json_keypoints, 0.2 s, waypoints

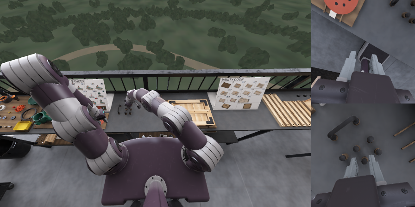R 496 225 68, 14 32 -94, 92 -40 0, 27. L 298 358 191, -1 0 -100, 34 -94 0, 34. Base. Camera 12 1 870, 53 -2 -85, -3 -100 0
{"right": {"points": [479.1, 187.3, 180.5, 474.6, 234.8, 67.9, 517.7, 215.9, 68.0]}, "left": {"points": [298.6, 358.6, 310.8, 306.9, 332.8, 190.8, 288.7, 383.6, 190.7]}, "base": [0.0, 0.0, 0.000]}

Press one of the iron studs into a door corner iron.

{"right": {"points": [479.8, 188.1, 164.1, 475.7, 235.8, 51.5, 518.7, 216.9, 51.8]}, "left": {"points": [298.5, 358.6, 310.7, 306.9, 332.7, 190.8, 288.7, 383.6, 190.7]}, "base": [0.0, -0.1, 0.000]}
